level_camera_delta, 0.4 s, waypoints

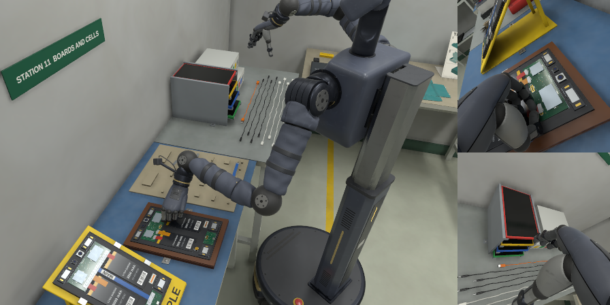R 155 529 1401, 0 100 0, -67 0 74, 96, tips 15 -12 123, 21 106 124, 4 106 125, -13 107 122, -28 104 102. L -173 939 828, -14 99 3, 23 0 97, 0, tips 18 -37 105, 19 -51 106, 6 -45 66, -10 -42 59, -22 -40 54. Base. Camera 957, 3 61 79, 100 -5 0

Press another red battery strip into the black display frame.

R501499500 L502500502500501500501t500498500i500502500m500500500r500501501l500500500 B500500500
